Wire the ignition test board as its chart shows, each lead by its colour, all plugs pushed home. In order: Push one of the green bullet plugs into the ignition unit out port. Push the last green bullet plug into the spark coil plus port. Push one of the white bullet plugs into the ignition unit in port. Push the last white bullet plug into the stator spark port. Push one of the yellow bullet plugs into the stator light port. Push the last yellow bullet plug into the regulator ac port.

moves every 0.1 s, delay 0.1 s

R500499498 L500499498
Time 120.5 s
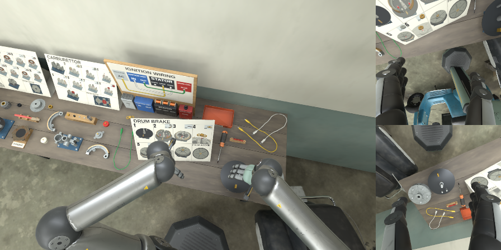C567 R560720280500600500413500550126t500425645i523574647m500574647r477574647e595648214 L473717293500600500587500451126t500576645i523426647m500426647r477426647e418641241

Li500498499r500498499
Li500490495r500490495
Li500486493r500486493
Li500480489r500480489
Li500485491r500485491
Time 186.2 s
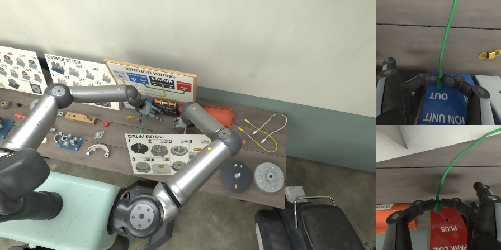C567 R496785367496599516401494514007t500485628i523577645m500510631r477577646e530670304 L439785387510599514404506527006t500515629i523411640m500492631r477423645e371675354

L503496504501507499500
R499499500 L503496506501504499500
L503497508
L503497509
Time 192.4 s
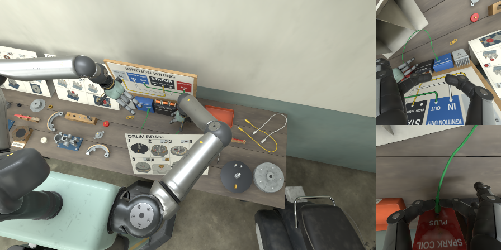C567 R492785375496599511401494514007t500485628i523578645m500510631r477578645e522671311 L420723377514599508424505565024t500521629i523402633m500480631r477397629e339633350

R500500502
R500498503t500506496m500489494
R500497503t500508496m500488493
R500497503t500509495m500486492
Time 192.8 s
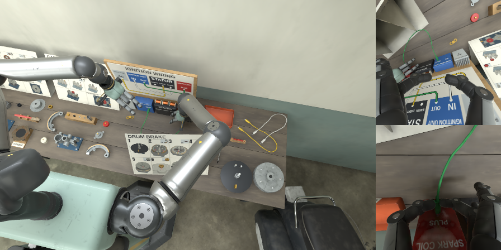C567 R492785376496599511401494514006t500486628i523578645m500510631r477578645e522672312 L419723376514599508424505565024t500521629i523402633m500480631r477397629e339633350

R500497503t500510494m500484490
Rt500511494m500482489
Rt500512493m500481488
hold
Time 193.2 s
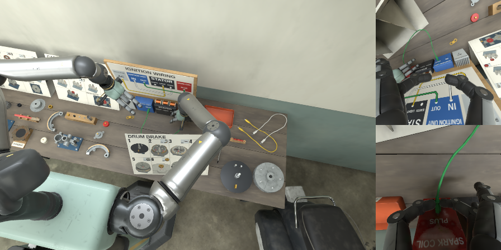C567 R492785376496599511401494514006t500486628i523578645m500509631r477578645e522671312 L420723376514599508424505565024t500521629i523402633m500480631r477397629e339633350

hold
R498498503500499500500
R497498503500497500500
R498498504501497500500
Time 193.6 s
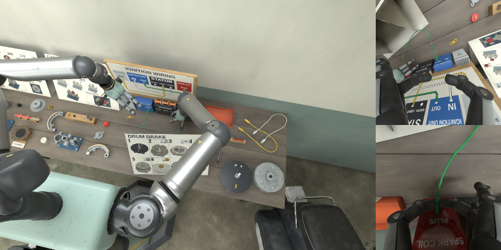C567 R492785376496599511401494513005t500486628i523578645m500509631r477578645e521671312 L420723376514599508424505565024t500521629i523402633m500480631r477397629e339633350

R498498505501498500500
R499498507
R499497509
R499497509
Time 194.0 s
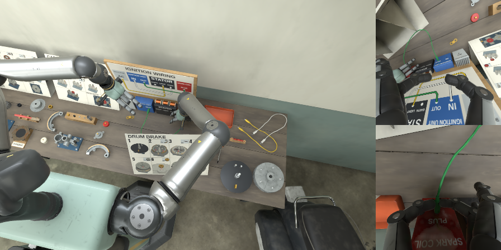C567 R492785377496599510401494511005t500486629i523578645m500509631r477578645e521672313 L420723376514599508424505565024t500521629i523402633m500480631r477397629e339633350

R499498508
hold
hold
R498497504
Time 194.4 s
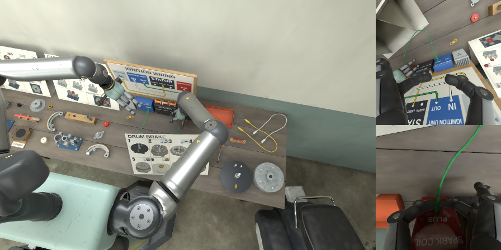C567 R492785378496599510401494511005t500486629i523578645m500509630r477578645e520672314 L420722376514599508424505565024t500521629i523402633m500480631r477397629e339633350

R498497501
R497498499
R497498497
hold
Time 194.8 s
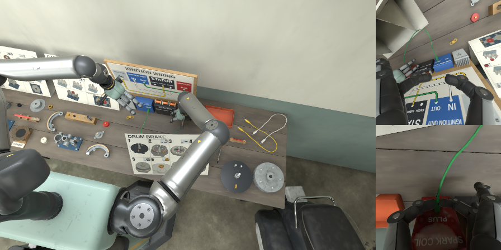C567 R492785378496599511401494511005t500486629i523578645m500509630r477578645e521672313 L420723377513599508424505565024t500521629i523402633m500480631r477397629e339633350

hold
hold
R497498499t500507496m500490495
Rt500500499m500499500
R498498500t500499500m500501500
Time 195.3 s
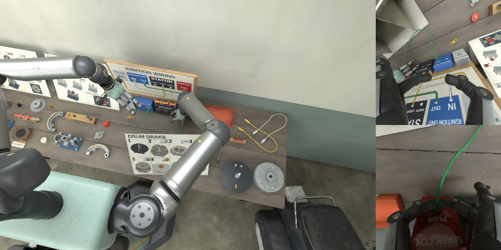C567 R492785378496599511401494511006t500485629i523578645m500509631r477578645e521671313 L420723377514599508424505565024t500521629i523402633m500480631r477397629e339633350

hold
R499499501t500500499m500501499
Rt500499499
Rt500495500i500502499m500505500r500502499
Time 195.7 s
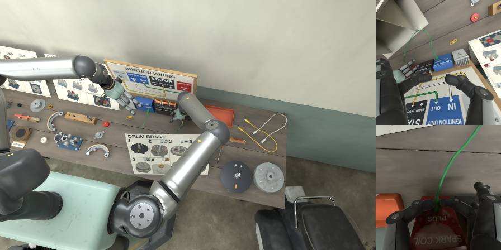C567 R492784378495599511401494510009t500483629i523578645m500511631r477578645e521671313 L420723376514599508424505565024t500521629i523402633m500480631r477397629e339633350

Rt500492501i500513493m500509500r500512494
R499499499t500492501i500516491r500517491
Rt500497500i500516490r500514492
Rt500501500i500512491r500512491
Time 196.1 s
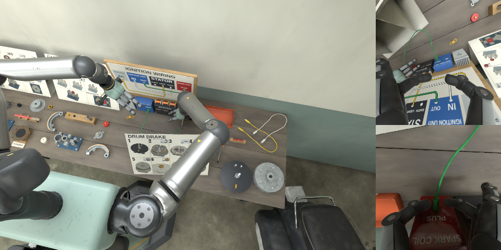C567 R492784378495599511401494510024t500476629i523591638m500518631r477591638e521672313 L419723377514599508424505565024t500521629i523402633m500480631r477397629e339633350

Ri500509493
Rt500502500i500506495r500507494
R500499499
hold
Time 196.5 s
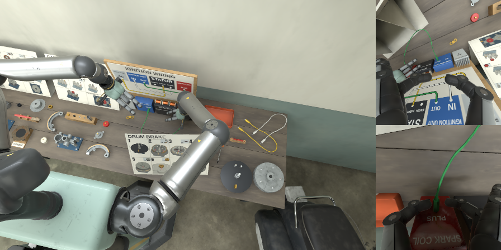C567 R492784378495599511401494510024t500478629i523602630m500519631r477601631e521672313 L420723377514599508424505565024t500521629i523402633m500480631r477397629e339633350

Ri500502498
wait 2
R500491496 L497498495500508500500e500496498
R500483494e503488499 L495496491500517500500
R499475494 L492494486501526500500
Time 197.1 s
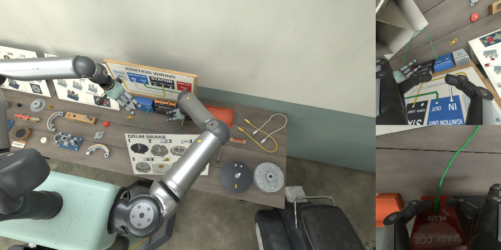C567 R492783378495599511401494510023t500478629i523601631m500519631r477602630e521671312 L419723376514599507427505568024t500521629i523402633m500480631r477397629e339632350

R498469493500499500500 L491494483501533499500
R498458491 L490494482500536499500
R497446489500498500500 L490493483500536500500
R498441487500497500500e510469486 L490493483500536500500
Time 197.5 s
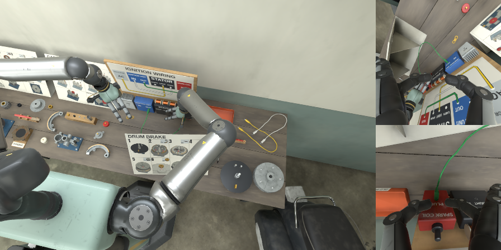C567 R492770375495599511401494510023t500478629i523601631m500519631r477602630e526662309 L416720370516599501466505594024t500521629i523402633m500480631r477397629e334629348

R498440486500496499500e508466485 L491493482500537500500
R498440484500494499500e507468484 L491493482500537499500e499488493
R496442482500490500500e507473483 L490493482500536499500
R492449477500481500500e506474482 L491493484500534500500
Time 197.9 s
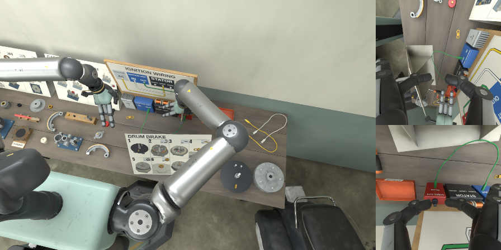C567 R491744369495599512400495503023t500478629i523601631m500519631r477602630e531648301 L412718362514599492520505598024t500521629i523402633m500480631r477397629e331625345

R488455474501472499500e505477482 L492494485500531500500
R486468473500467499500 L494496488500523500500
R484477474500465500500 L495497492500516500500
R483483475500465501500 L497499496500508500500
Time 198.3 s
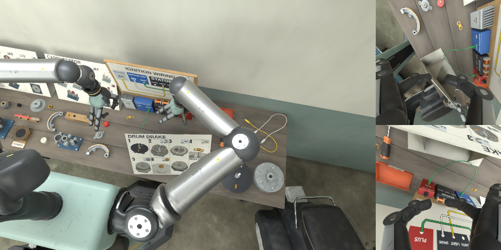C567 R486725359491599511406496466023t500478629i523601631m500519631r477602630e534639292 L408715356509599487561505579024t500521629i523402633m500480631r477397629e332620342

R484484476500466501500
R485485478500468500500e499489495
R487486480500472500500e498489496
R489489484500479500500 L499499499
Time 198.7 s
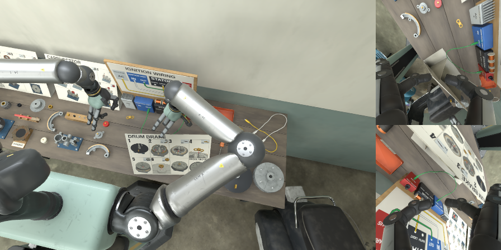C567 R480718349486599506435496424023t500478629i523601631m500519631r477602630e535635287 L408715356507599486566505575024t500521629i523402633m500480631r477397629e332619342

R493493489500486501500
R496496494
R499498498499498500500
hold
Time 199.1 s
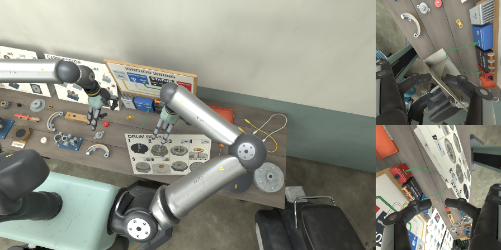C567 R477715344484599503455495411023t500478629i523601631m500519631r477602630e535633286 L408715355508599486566505575024t500521629i523402633m500480631r477397629e332619342

hold
hold
hold
R498500498
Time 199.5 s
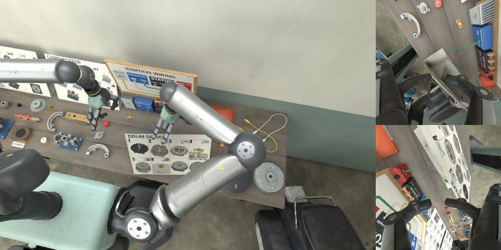C567 R477715344485599502455495411023t500478629i523601631m500519631r477602630e535633286 L408715356507599486566505575024t500521629i523402633m500480631r477397629e332619342

hold
hold
hold
B501499499
B503494497
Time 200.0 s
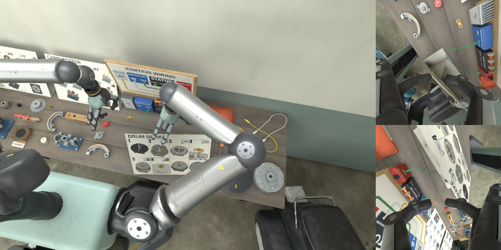C567 R476715344485599502455495411023t500478629i523601631m500519631r477602630e535633286 L408715356508599486566505575024t500521629i523402633m500480631r477397629e332619342

B506486493
B509478489
B513470484
B515463481
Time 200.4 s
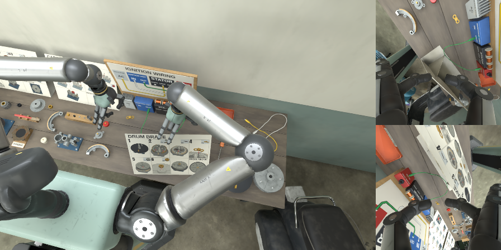C567 R485715344485599503453495412023t500478629i523601631m500519631r477602630e542633285 L417715357508599486568505573024t500521629i523402633m500480631r477397629e340619345

B518457478
B520452475
B521447472
B522443471
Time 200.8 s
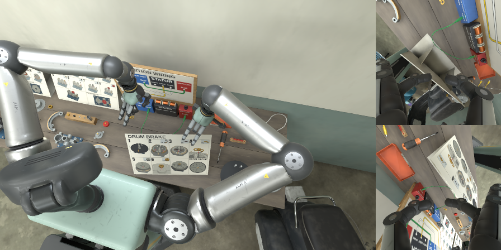C567 R514715341485599504446495416023t500478629i523601631m500519631r477602630e564633279 L447715360506599485573505568024t500521629i523402633m500480631r477397629e367619352

B524440469
B526437467
R500499499 B526434466
B526435466
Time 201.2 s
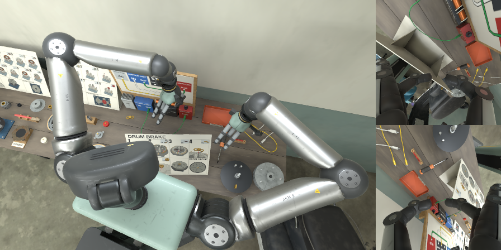C567 R552715335485599505439495421023t500478629i523601631m500519631r477602630e594633268 L486715359505599485579505561024t500521629i523402633m500480631r477397629e405619360

B526434466
B525437467
B525438467
B524442469
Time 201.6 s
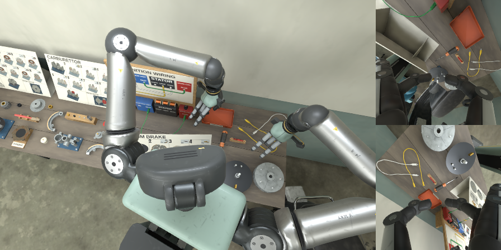C567 R591715324486599507431495428023t500478629i523601631m500519631r477602630e626633253 L529715355503599485585506552024t500521629i523402633m500480631r477397629e447619364

B522446472
B520450475
B518456477
B516462480
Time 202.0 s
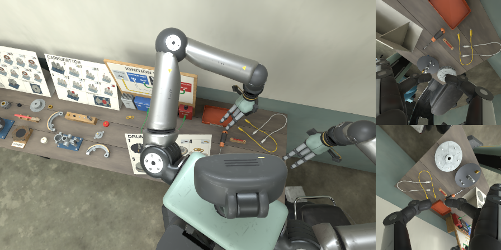C567 R622715312486599508425495434023t500478629i523601631m500519631r477602630e652633238 L563715348502599484589506545024t500521629i523402633m500480631r477397629e483619364

B513468483
B510476488
B507483491
B504491495
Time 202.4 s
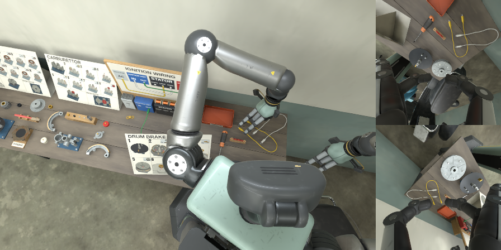C567 R639715304486599508422495437023t500478629i523601631m500519631r477602630e667633228 L581715343501599484591506541024t500521629i523402633m500480631r477397629e504619362

hold
hold
hold
hold
